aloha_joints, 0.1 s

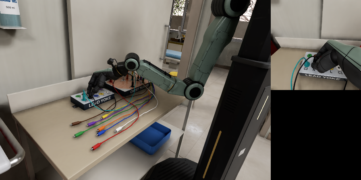R joints -63 5 112 -14 -69 66, 362 516 65, -8 57 -82, 99 15 1, 0, tips 22 44 148, 22 69 149, 9 54 76, -14 51 68. Torso joints 608. Base. Camera -378 748 424, 76 -51 -40, -52 -85 9
[-1.094, 0.088, 1.950, -0.239, -1.204, 1.143, 0.00, 0.022, 0.044, 0.148, 0.022, 0.069, 0.149, 0.009, 0.054, 0.076, -0.014, 0.051, 0.068, 0.608, 0.000, 0.000, 0.000]

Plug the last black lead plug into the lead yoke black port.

[-1.094, 0.086, 1.944, -0.240, -1.201, 1.144, 0.00, 0.025, 0.072, 0.136, 0.027, 0.043, 0.137, 0.009, 0.053, 0.077, -0.014, 0.051, 0.068, 0.608, 0.000, 0.000, 0.000]
